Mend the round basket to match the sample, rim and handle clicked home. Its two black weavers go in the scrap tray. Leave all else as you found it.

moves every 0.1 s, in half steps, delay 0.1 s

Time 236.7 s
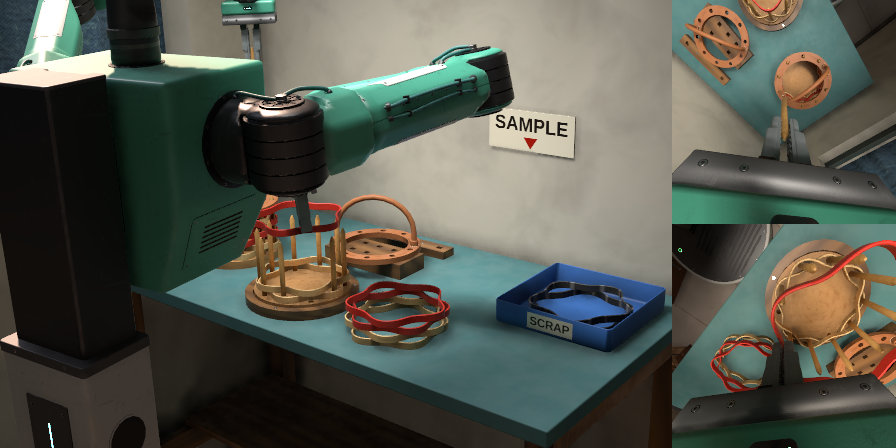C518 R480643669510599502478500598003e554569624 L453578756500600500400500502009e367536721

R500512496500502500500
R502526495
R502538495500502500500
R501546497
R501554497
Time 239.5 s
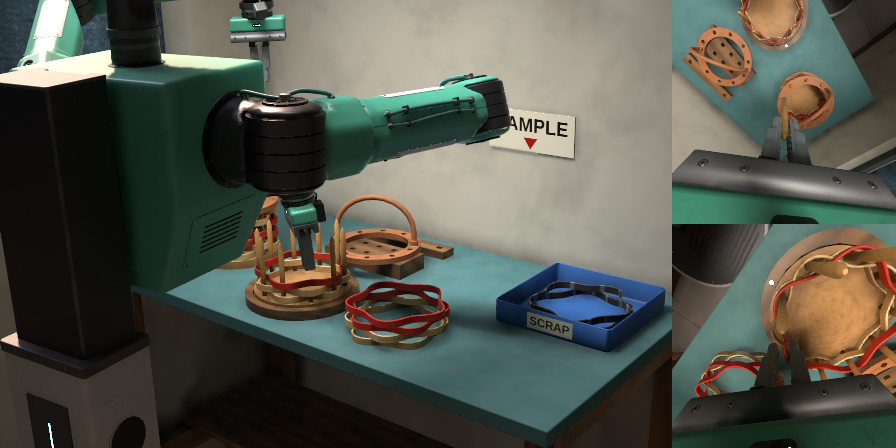C518 R480659669510599502480500598014e553578625 L459586736500600500400500501009e367537722

R505422496 L528536406
R521430483501502502500 L529534403
R538448467500502504500 L529534403498498501500
R560486451500502504500 L531534403
R574522443500504504500 L531536403e550492496
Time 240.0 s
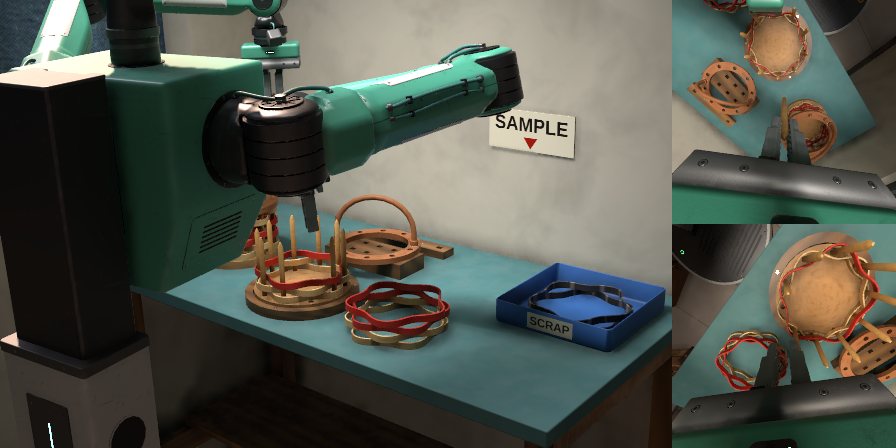C518 R484641666509600502481500598014e558567619 L467596711500600500400500501009e375535722

R579540439 L529536403
R577542440497502503506 L527534404
R577542440497504503500 L525536405
R577544440500504504500e538520398 L526536407500498500500
R576544438500502504500e532516396 L526542411
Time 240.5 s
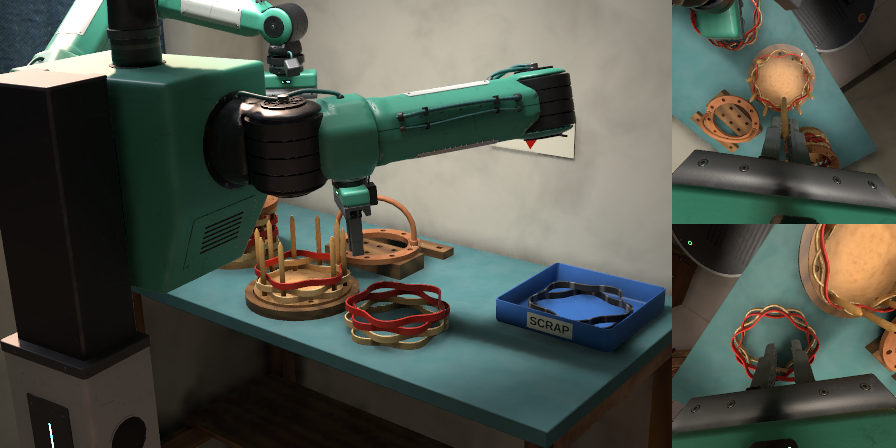C518 R507651649505600501484500599020e575574588 L476607683500600500400500500009e395534719

R575542441499502503500 L523550419
R573542441499504503500 L513562447
R572542444499504503500 L503574475e538532502
R562534452499502503500 L500576494e526538506
R549526462 L497572499e519538509
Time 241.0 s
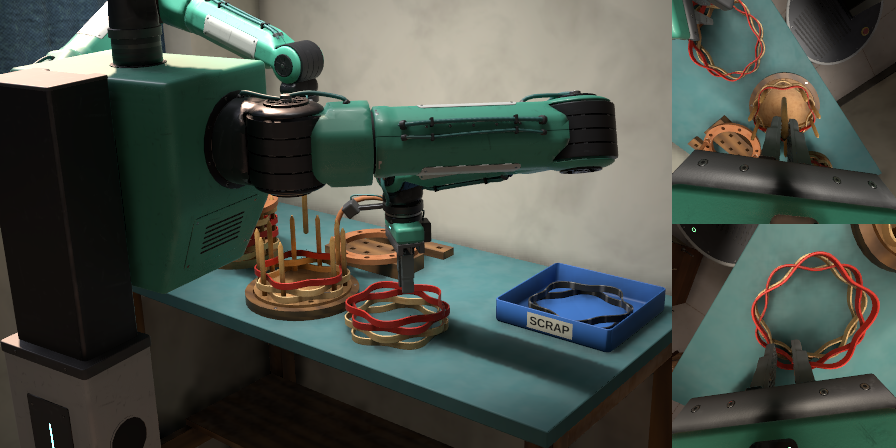C518 R526662635501600500487500599020e579578565 L481622669499600500400499499009e408537717

R526514478500502500500 L496566502e518536508
R505504491 L496556500e516534506
R497498499500500500500 L498542501e514524503
L498528501
L497514499
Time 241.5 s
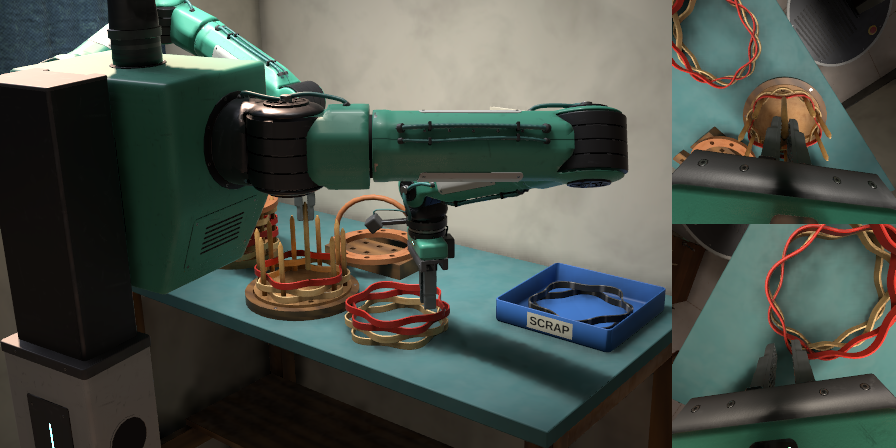C518 R533666630500600500487500599020e579579556 L481639669500600500400500500009e413546719

hold
hold
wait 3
R496498502 L496496500
R494498502
hold
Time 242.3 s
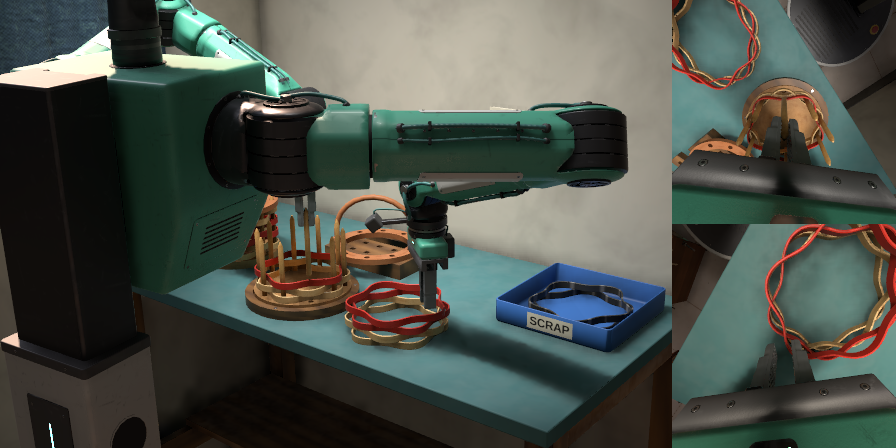C518 R533666630500600500487500599020e579579556 L481641669500600500400500500009e413547719

hold
hold
L499512498
L501526497
L499536498
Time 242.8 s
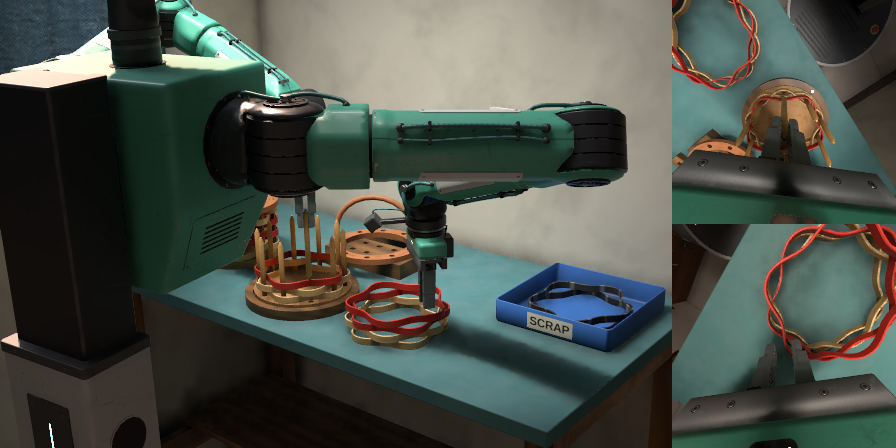C518 R533666630500600500487500599020e579579556 L481644668500600500400500499009e414549719

L497540499
L497542499
L497538499499500498500
L497530499
L497524499e510512498
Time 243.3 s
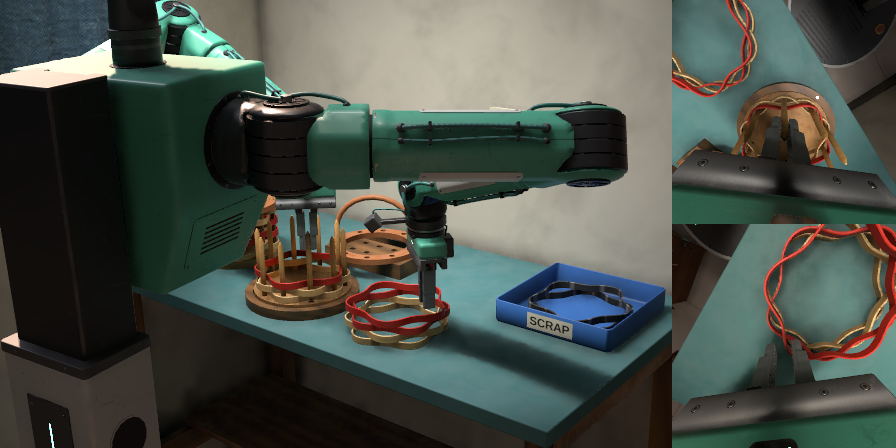C518 R533666630500600500487500599020e579579556 L481653668500600500400500500009e417554719

L497520499
L497518499
L497512499
hold
hold
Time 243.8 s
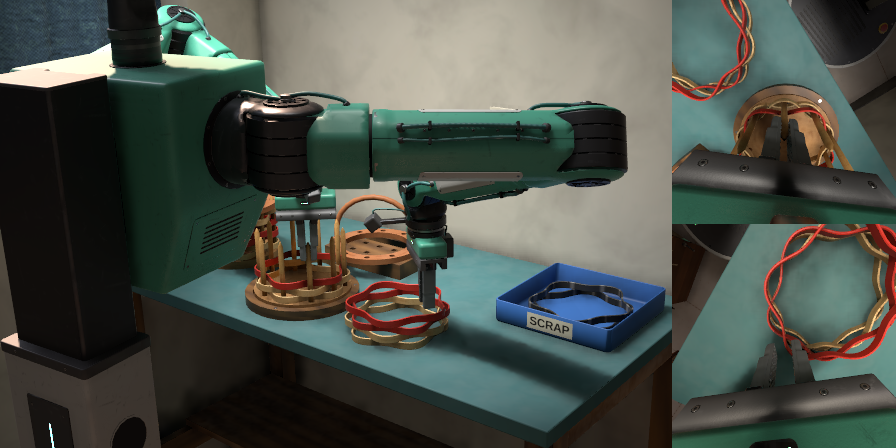C518 R533666630500600500487500599020e579579556 L481658668500600500400500500009e418557719

L498506501
L498512501
L498518501
L498524501
hold
hold
